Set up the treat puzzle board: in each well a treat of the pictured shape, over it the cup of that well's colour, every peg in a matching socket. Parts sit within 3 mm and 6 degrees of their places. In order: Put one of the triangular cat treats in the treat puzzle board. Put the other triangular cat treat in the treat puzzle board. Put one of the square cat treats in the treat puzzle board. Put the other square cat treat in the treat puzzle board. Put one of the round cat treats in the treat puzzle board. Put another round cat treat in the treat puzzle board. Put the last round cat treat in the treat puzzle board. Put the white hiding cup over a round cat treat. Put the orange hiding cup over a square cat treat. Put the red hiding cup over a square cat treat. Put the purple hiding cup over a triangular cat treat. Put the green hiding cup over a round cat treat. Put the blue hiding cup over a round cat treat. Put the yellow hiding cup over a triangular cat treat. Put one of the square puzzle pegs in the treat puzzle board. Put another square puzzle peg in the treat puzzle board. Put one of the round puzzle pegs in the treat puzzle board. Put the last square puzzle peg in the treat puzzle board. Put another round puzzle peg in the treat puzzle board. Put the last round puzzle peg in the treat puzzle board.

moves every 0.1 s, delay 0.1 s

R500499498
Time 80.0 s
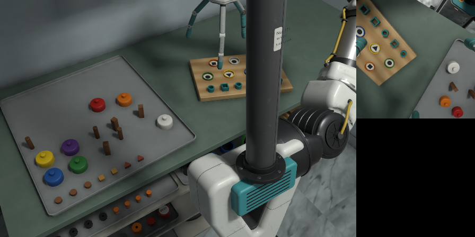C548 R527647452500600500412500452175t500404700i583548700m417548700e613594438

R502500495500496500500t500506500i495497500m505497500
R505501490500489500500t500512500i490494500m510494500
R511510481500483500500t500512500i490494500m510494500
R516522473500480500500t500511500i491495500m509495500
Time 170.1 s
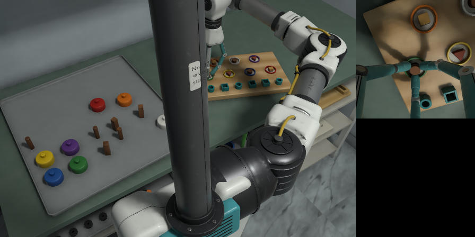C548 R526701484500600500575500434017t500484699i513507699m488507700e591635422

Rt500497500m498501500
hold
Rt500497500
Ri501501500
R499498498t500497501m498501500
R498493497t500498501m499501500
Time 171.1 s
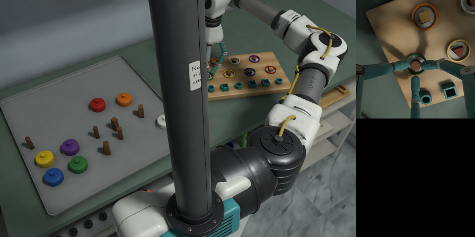C548 R525698483500600500575500434023t500480700i515508699m485508700e591634422

R462479446
R458485441
R456490438
R456495438
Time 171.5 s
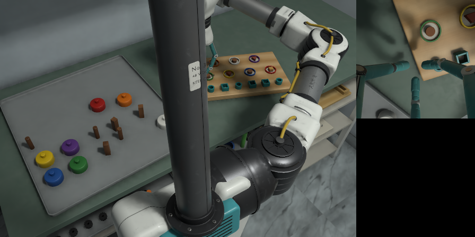C548 R514691468500600501575500434024t500481700i516509699m483509700e590632423

R456498438
R456500438e481499510
R457501439
R462503445
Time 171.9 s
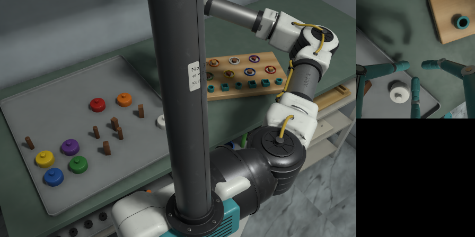C548 R498690446500600501575500434024t500481700i516509699m483509700e582631427

R468504454
R478506467
R486507479
R493505489
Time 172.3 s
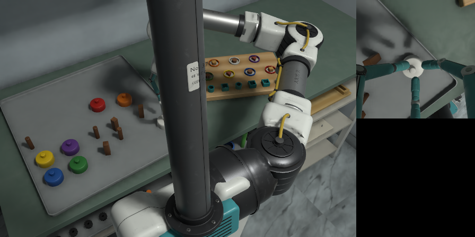C548 R489691433500600501575500434024t500481700i516509699m483509700e576631429

R497503495
hold
hold
hold
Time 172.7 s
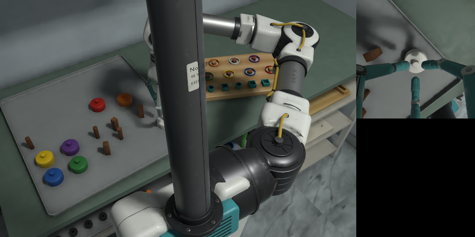C548 R487693431500600500575500434024t500481700i516509699m483509700e575632430

R500505498
R500510498
R500515498
R500516499
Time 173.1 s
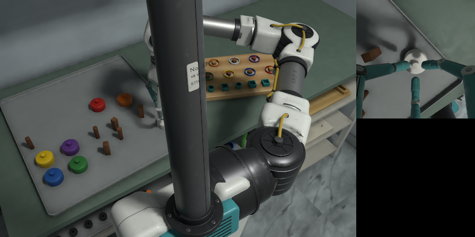C548 R487695431500600500575500434024t500481700i516509699m483509700e575633430

R500514499
R499510498t500503500i498499500m503498500
R499506498t500505500i496498500m505497500
R499503499t500505500
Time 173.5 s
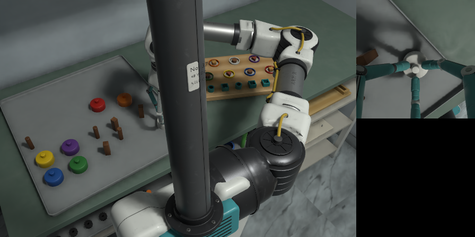C548 R487700431500600500575500434021t500483700i515509699m485508700e575635430

Rt500505500i496498500m505497500
R500500499t500505500i496498500m505497500
Rt500505500i496498500m505497500
Rt500500499i500499500m506497500
Rt500504498i495497498m505497498
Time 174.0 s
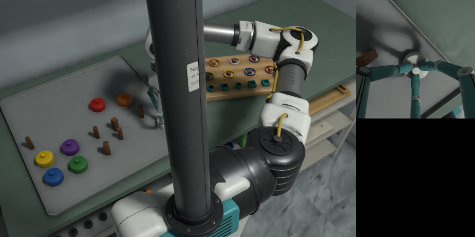C548 R487700430500600500575500434011t500489700i511506700m490505700e575635430

Rt500509497i490494496m510495496
R500499499t500512496i485493494m511494494
R500493499
R502485502t500510497m511493495
R509472510t500509497i488491495m512493495
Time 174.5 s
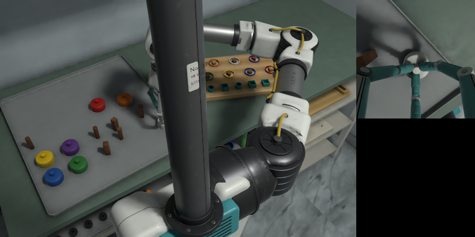C548 R487700431500600500575500434008t500490699i510507699m491505699e575635430

R519464521
R531463534e528485488
R539468544
R545476550
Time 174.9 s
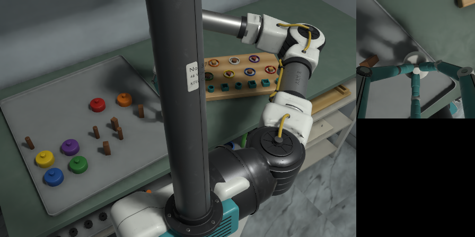C548 R494690438500600500575500434008t500490699i510507699m491505699e582631427

R547484554
R549490556
R550495556
R550497556
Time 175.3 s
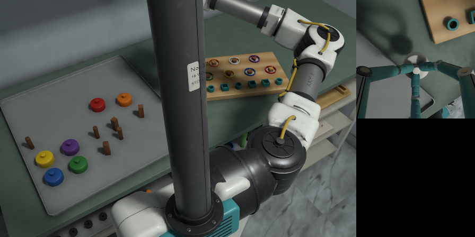C548 R509685456500600499575500434008t500490699i510507699m491505699e590630422

R550498556
R550498556
R550499556
R550500556t500508497i487491494m512494495e501497499
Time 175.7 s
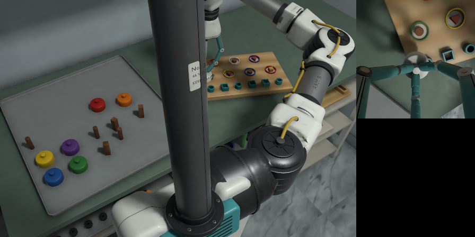C548 R523685472500600499575500434008t500490699i510507699m491505699e593631420

R549501556
R549503556
R548506554
R543511547
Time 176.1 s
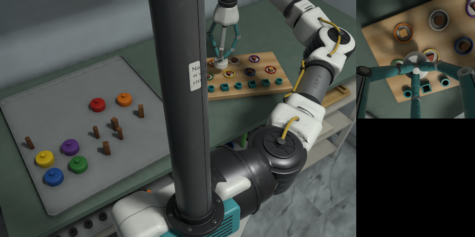C548 R541686493500600499575500434008t500490699i510506699m491505699e591629422

R535514539
R523515526
R513514514
R506509505
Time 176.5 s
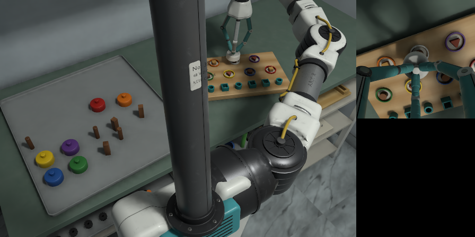C548 R552690504500600499575500434008t500490699i510506699m491505699e588630424

R502504501
hold
hold
hold
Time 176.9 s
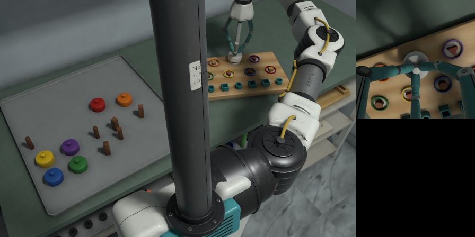C548 R553692506500600500575500434008t500490699i510506699m491505699e588631424

hold
R499501498
R499503497i488490494
R499505497
R500505498
R499506498
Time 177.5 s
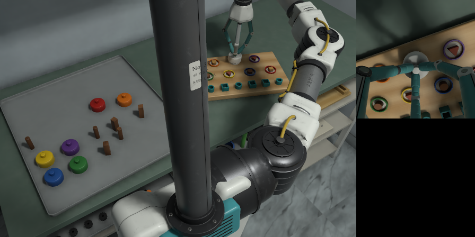C548 R553694506500600500575500434008t500490699i511506699m492505699e588632424

R499506499t500507498i490493496m510496497
Rt500503499i496497499m504498499
Rt500499500i501500500m499500500
Rt500499500i501500500m499500500
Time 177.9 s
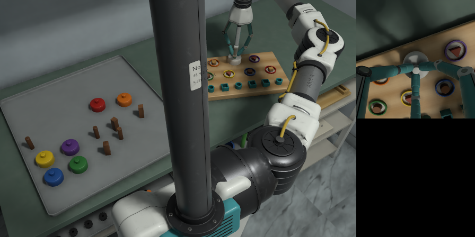C548 R553696506500600500575500434009t500489699i511506699m491505700e588632424

Rt500498500i501501500m498501500
R500499498t500498500i502501500m498501500
Rt500496500i503502500m496502500
Ri504502500
Rm497502500
Rm499501500
